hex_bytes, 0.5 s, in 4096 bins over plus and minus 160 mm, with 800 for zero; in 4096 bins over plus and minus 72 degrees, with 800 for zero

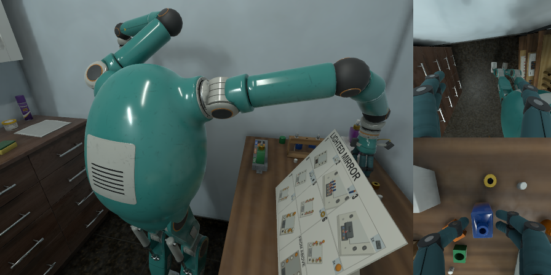R 561 502 699, 0 100 0, -21 0 -98, 47, tips 0 -33 145, 12 32 146, -12 32 147. L -375 240 1103, 0 100 0, 91 0 -42, 126, tips 0 75 145, 12 -74 147, -12 -74 147. Base. Camera 559, -1 45 90, 100 3 0

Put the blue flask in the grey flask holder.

800800800800800800B8A80086D7FF8007928008007957F8800800800800800800000800800800800800800800800800800800800
